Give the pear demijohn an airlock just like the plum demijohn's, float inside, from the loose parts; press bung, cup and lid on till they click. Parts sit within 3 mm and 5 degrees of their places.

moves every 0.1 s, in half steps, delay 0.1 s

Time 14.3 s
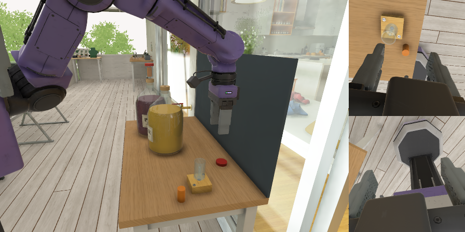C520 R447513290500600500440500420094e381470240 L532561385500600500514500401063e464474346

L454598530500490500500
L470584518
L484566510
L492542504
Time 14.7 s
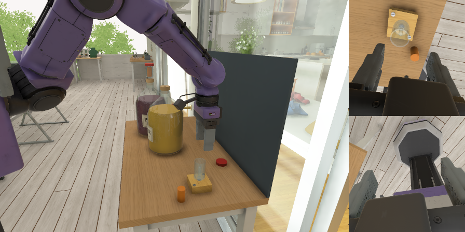C520 R447513290500600500440500420094e381470240 L524578390500600500521500402063e468477347

hold
hold
hold
hold
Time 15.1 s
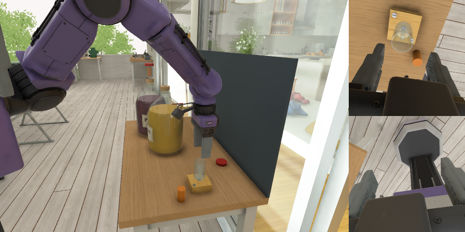C520 R447513290500600500440500420094e381470240 L523583391500600500521500402063e470478348

L498516506
L496534512
L496556514
L498568510
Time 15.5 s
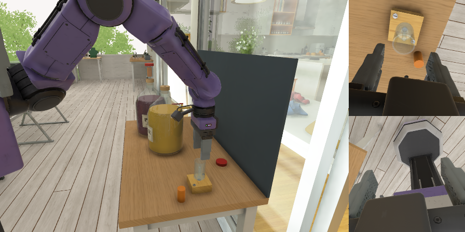C520 R447513290500600500440500420094e381470240 L522586392500600500521500402063e471479349

L498568506e530538510
L498562502e528536506
L500548500500502500500e522530504
L500536500e516520506
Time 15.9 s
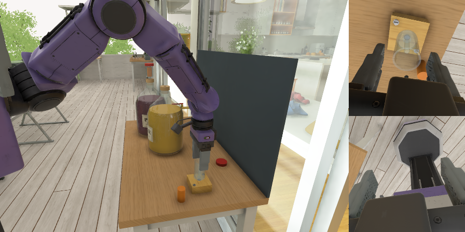C520 R447513290500600500440500420094e381470240 L522597393500600500521500402063e475484351

L500522500
hold
hold
L500500500500498500460
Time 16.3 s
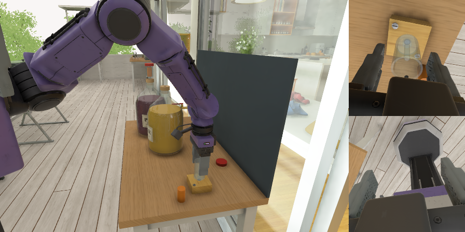C520 R447513290500600500440500420094e381470240 L522600393500600500520500402063e477487352

L498500500500498500460
L500500500500500500460
L500500500500500500490
L500500500500500500490
L500500500500500500490
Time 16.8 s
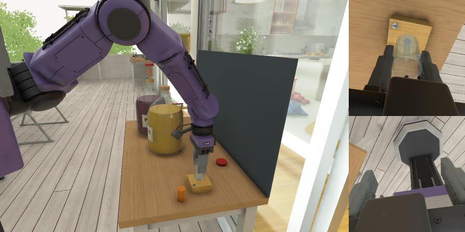C520 R447513290500600500440500420094e381470240 L522600393500600500521500402038e477487352

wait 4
L500480500
L500458500
L500426500
L498402502
L494382512e452446486
